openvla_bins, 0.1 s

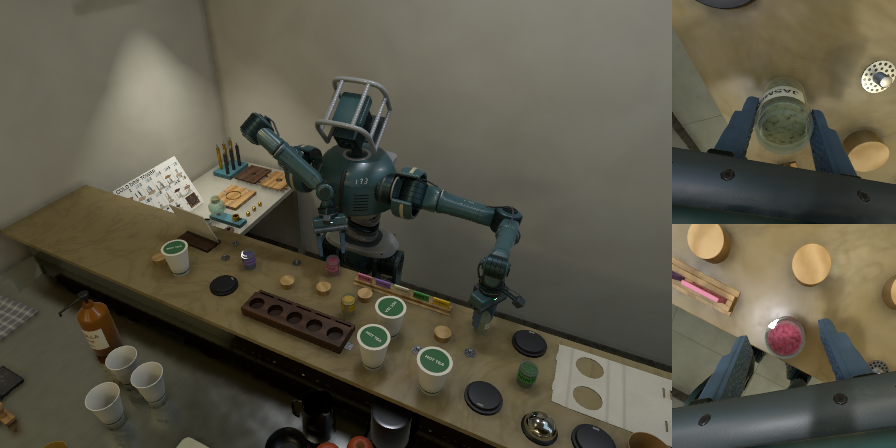R -14 91 1522, 9 96 27, -98 13 -16, 64. L 436 284 1335, 2 81 59, -84 33 -43, 47. Base. Camera 1063, -2 -81 -58

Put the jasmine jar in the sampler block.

128 128 128 128 128 128 149 127 124 125 128 128 128 87 128 128 128
